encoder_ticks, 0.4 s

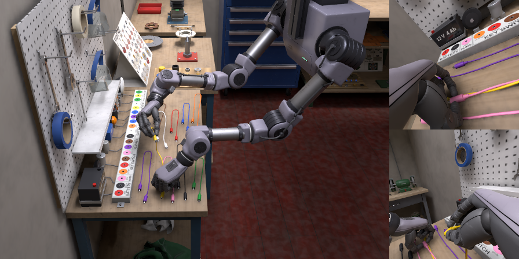R joints 41 -12 63 51 -64 -14, 667 52 138, -11 77 -63, 89 36 29, 3, tips 15 39 124, 21 57 125, 5 56 125, -12 43 56, -28 40 51. L joints 28 -8 66 -17 -52 17, 666 221 1, 11 0 -99, -98 -18 -11, 2, tips 16 -32 109, 22 -56 111, 5 -43 74, -11 -40 66, -27 -37 59. Torso joints 523. Base. Camera 842 1298 1000, -21 -80 -56, -97 26 0
2509,1907,2760,2623,1317,1892,3,15,39,124,21,57,125,5,56,125,-12,43,56,-28,40,51,2369,1960,2797,1854,1456,2240,2,16,-32,109,22,-56,111,5,-43,74,-11,-40,66,-27,-37,59,523,0,0,2048

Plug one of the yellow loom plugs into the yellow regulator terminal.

2509,1907,2760,2623,1317,1892,0,17,57,117,20,47,122,5,47,120,-12,43,56,-27,40,51,2370,1958,2824,1857,1428,2231,0,17,-40,106,22,-49,106,5,-43,71,-11,-40,63,-27,-37,57,523,0,0,2048
